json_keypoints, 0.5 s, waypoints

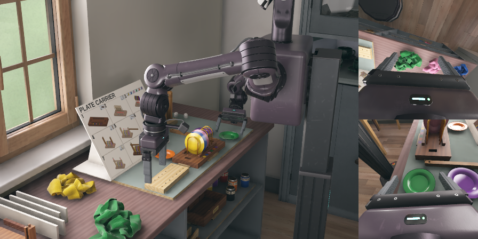R 315 -428 46, 2 85 -52, 100 -2 1, 110. L 331 505 286, 0 0 -100, 0 100 0, 110. Base. Camera -159 1765 973, 29 -88 -36, -95 -32 0
{"right": {"points": [313.2, -530.5, 109.4, 250.5, -427.2, 46.1, 380.5, -429.6, 46.8]}, "left": {"points": [331.6, 505.7, 405.8, 331.3, 570.5, 285.7, 331.5, 440.5, 286.0]}, "base": [0.0, 0.0, 0.000]}

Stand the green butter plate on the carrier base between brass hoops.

{"right": {"points": [313.8, -531.3, 89.3, 251.2, -427.9, 26.0, 381.1, -430.5, 26.7]}, "left": {"points": [331.7, 505.7, 405.7, 331.5, 570.5, 285.6, 331.6, 440.5, 285.9]}, "base": [-0.1, 0.0, 0.000]}
